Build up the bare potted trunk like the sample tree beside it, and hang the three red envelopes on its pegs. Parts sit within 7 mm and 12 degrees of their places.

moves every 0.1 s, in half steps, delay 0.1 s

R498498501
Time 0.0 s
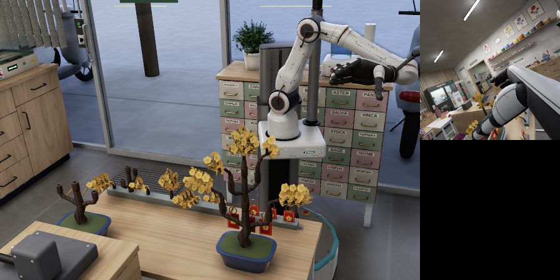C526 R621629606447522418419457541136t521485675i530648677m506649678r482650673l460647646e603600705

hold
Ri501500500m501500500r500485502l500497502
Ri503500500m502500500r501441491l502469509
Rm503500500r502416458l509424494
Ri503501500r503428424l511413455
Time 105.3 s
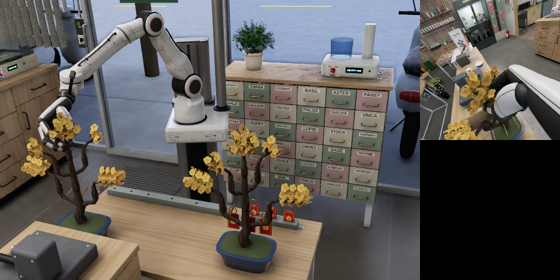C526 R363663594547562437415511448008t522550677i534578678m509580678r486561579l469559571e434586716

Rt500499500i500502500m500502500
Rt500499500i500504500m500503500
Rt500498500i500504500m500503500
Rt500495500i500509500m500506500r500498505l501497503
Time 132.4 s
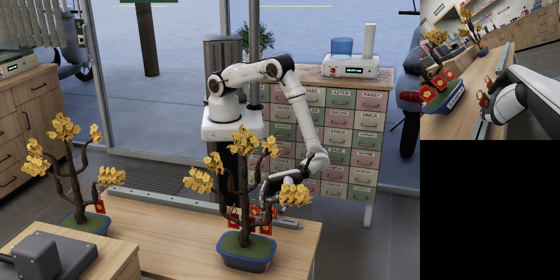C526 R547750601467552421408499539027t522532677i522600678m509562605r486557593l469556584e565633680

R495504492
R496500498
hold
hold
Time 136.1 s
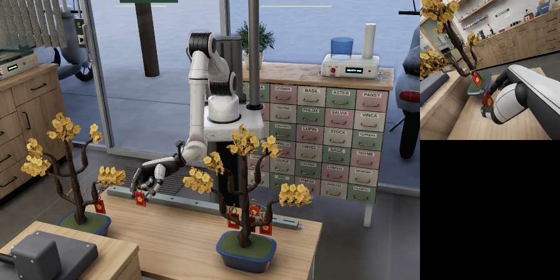C526 R420729607461554425411499546021t522539676i522596678m509565589r485561580l469559572e486604679

R394488520
R392488521500500500500
R397488520500498500500
R393488522500496500500
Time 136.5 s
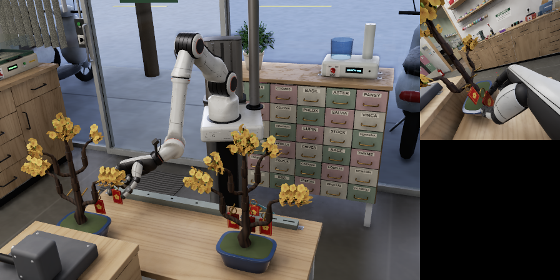C526 R394727611461554425411499545021t522539676i522596678m509565589r485561580l469559572e474605685

R393488522500494500500
R398488522500494500500
R407488521500494500500
R428488517500494500500
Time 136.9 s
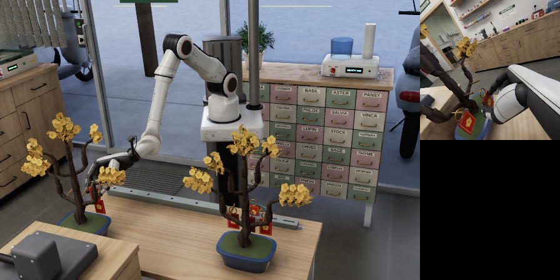C526 R374725615465554424409499542021t522539676i522596678m509565589r485561580l469559572e462607692

R449490513500496500500
R475494506
hold
hold
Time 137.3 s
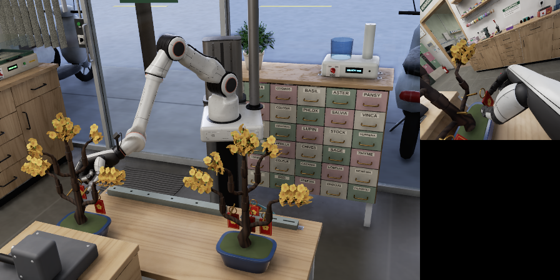C526 R360723619468554422407500538020t522539676i522596678m509565589r485561580l469559572e456608696

hold
hold
hold
R506496501
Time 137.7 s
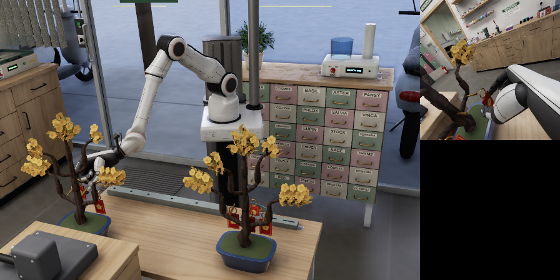C526 R359723618468554422408500538020t522539676i522596678m509565589r485561580l469559572e456608696

hold
hold
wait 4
R495502484503500501500
R488504465
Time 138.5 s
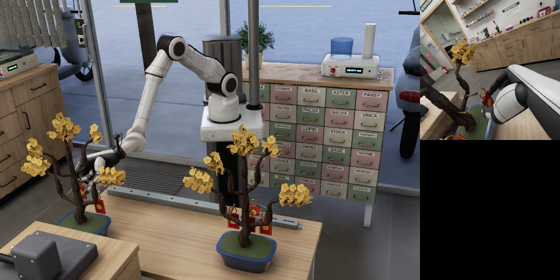C526 R360723618468554422408500538020t522539676i522596678m509565589r485561580l469559572e457608696

R485506457
R485508465
R490512473501502502500
R495516484
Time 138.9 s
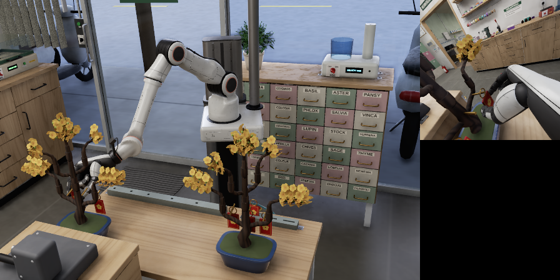C526 R356725610468555423408499538020t522539676i522596678m509565589r485561580l469559572e455613692

R498510494
hold
hold
R504498502
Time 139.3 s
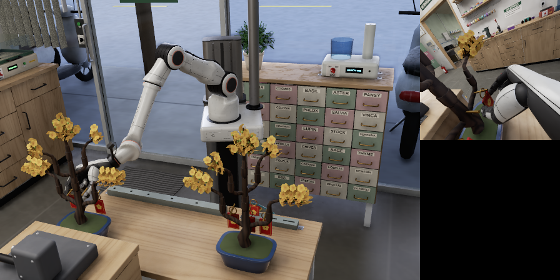C526 R355728608467555424408498539020t522539676i522596678m509565589r485561580l469559572e454616690

hold
hold
R502498503
hold
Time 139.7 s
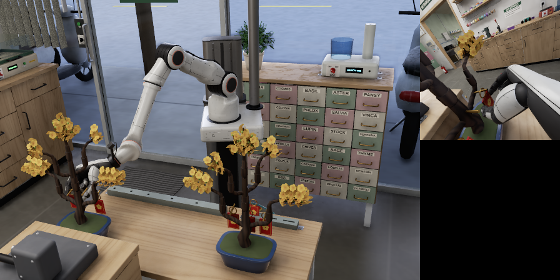C526 R355728608467555424408498539020t522539676i522596678m509565589r485561580l469559572e455616690

hold
hold
Rt501507499i501493499
R503500501t499500500i500499500
Rt500499500i500501500
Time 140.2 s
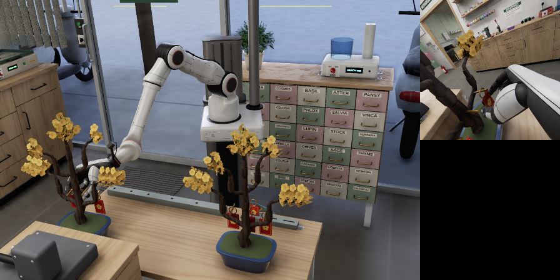C526 R355728608467555424408498539021t522539676i522597678m509565589r485561580l469559572e455616690

Rt500499500i500502500
Rt500498500i500502500
Rt500497500i500502500
Ri500502500
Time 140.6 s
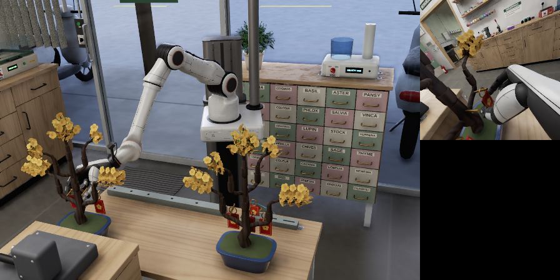C526 R356728608467555424408498539024t522537677i522599678m509565589r485561580l469559572e454616689

Rt500496500m500498505r500498503l500499502
Rm500497510r500499505l501497507
Rm500498512r501496507l501498505
Rt499499500m499499510r500498508l501498507
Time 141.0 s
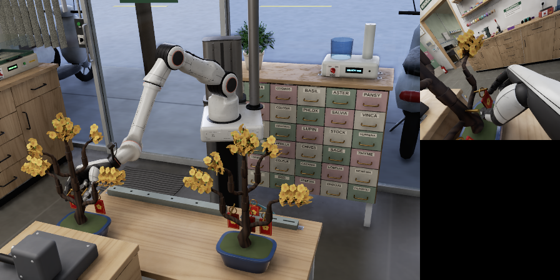C526 R356728608467555424408498539028t522533677i522601678m509562593r486559582l468558575e454616689

R501496502m499500507r500500505l501499506
Rm500500503r500500506l501499506
Ri499500500m500501502r500500503l501500503
Rr500500503
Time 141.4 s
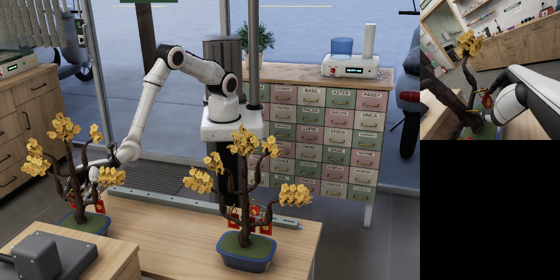C526 R355728608467555424408498539028t521532677i522602678m509561604r486558591l469556583e454616689

Rr500500501
R506490513t500502500i500498500m500500501
R513478528t501506499i501494499m500500499r500500499l500500499
R528466544t500502500i500498500m500500501r500500501l500499500
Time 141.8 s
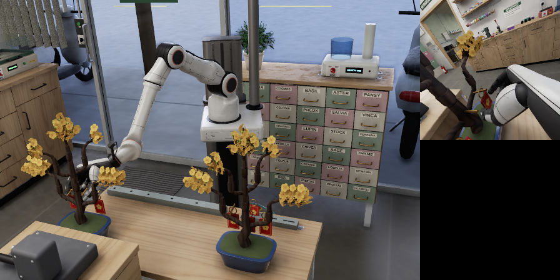C526 R356727610467555424408498539028t521533677i521601678m509562605r486557593l470556584e455615690

R546460554500502500500t500499500
R568470544498504501500
R593490520499506503500l501500500
R606510499499508503500
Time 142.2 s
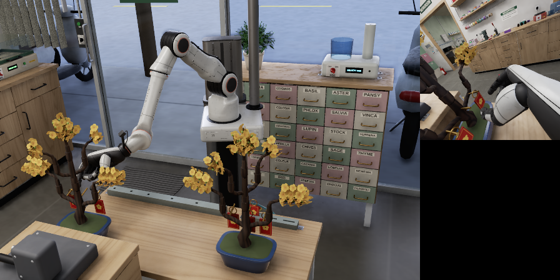C526 R367720619465555424409498541026t521533676i522600678m509562605r486557594l469555584e461605695

R611518489499508503500
R609520486500506500500
R605518486500504500500
R606518488500502500500
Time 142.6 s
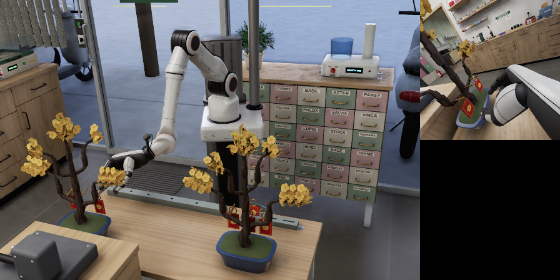C526 R388724617460555426411497546027t521533677i522600678m509562605r486557594l470555584e471602689

R607518489
R608516491499500498500
R609518493
R610516494502500499500
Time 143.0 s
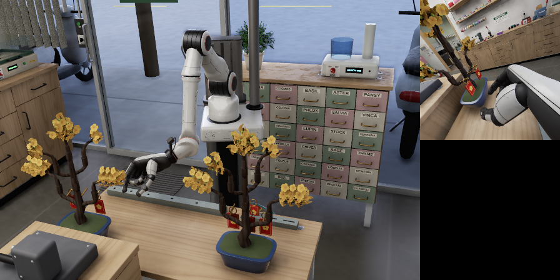C526 R410727615459555427412497548027t521533677i522600678m509562605r486557594l470555584e483602683

R607516497502498499500
R608516498
R606516499
R609516500499498498500
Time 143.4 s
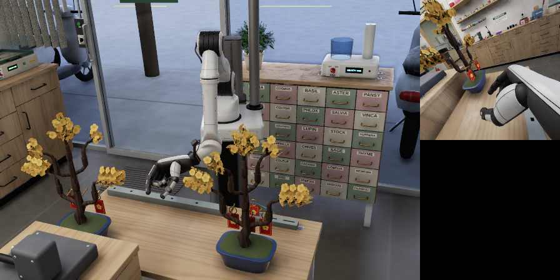C526 R437731614459555427412497547027t521533677i522600678m509562605r486557594l470555584e497603678

R605514502501496497500
R605514502
R608514503499496498500
R606514504499494498500
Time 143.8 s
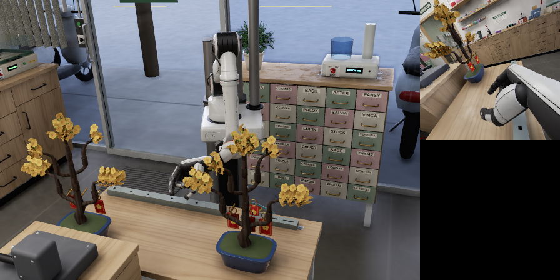C526 R460735615460556427411498546027t521533677i522600678m509562605r486557594l470555584e512604675

R609514507
R605514509498496497500
R605512509498494497500
R605512509
